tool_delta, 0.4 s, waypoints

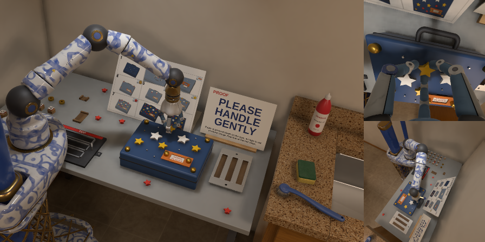R 46 1104 1309, 0 100 0, 79 0 -62, 26, tips 0 -22 146, 17 10 146, -19 11 146. Base. Camera 1215, 6 63 77, 100 -9 0

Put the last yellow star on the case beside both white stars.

R501502502502498501485t500503499i497498499m505497498 B500500500
